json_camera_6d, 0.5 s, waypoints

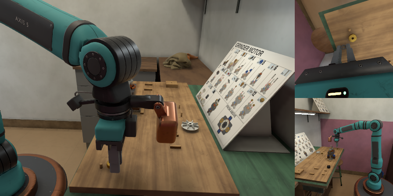R -68 142 443, -2 93 38, 4 -38 93, 16. Camera 357, 2 -93 -38
{"arm": {"position": [-0.068, 0.142, 0.443], "rotation": [-0.999, -0.037, 0.031, 0.043, -0.376, 0.926], "gripper": 0.016}}

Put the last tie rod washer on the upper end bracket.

{"arm": {"position": [-0.068, -0.025, 0.564], "rotation": [-0.999, -0.037, 0.030, 0.042, -0.377, 0.925], "gripper": 0.012}}
